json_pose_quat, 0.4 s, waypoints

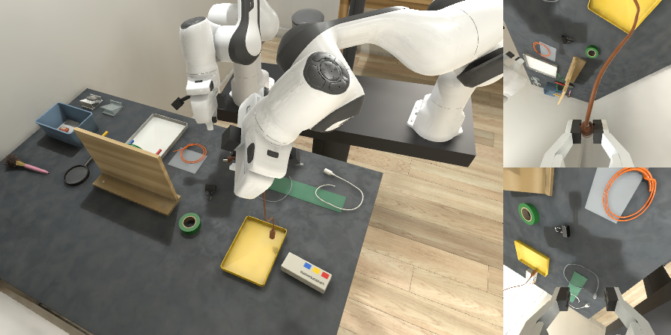R 456 -324 169, 32 16 -93, -90 -24 -36, 40. L 708 -132 342, 1 -58 -82, 94 29 -19, 13. Camera 1099 78 850, -58 -26 -77, -33 94 -7
{"right": {"position": [0.456, -0.324, 0.169], "rotation": [0.166, -0.784, 0.592, -0.082], "gripper": 0.040}, "left": {"position": [0.708, -0.132, 0.342], "rotation": [0.177, 0.545, 0.782, -0.246], "gripper": 0.013}}

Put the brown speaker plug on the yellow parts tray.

{"right": {"position": [0.456, -0.325, 0.169]}, "left": {"position": [0.704, -0.180, 0.199], "rotation": [0.136, 0.552, 0.774, -0.279], "gripper": 0.000}}
